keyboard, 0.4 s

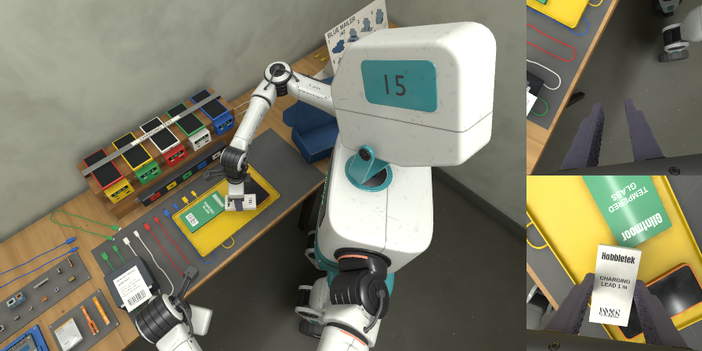R -94 985 499, -1 100 0, -5 0 100, 54. L -173 830 111, 3 99 17, 97 0 -23, 29. Base. Camera 1049, -1 85 52, 100 1 0

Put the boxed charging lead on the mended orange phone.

R> d24 f6 w58 e37 x3
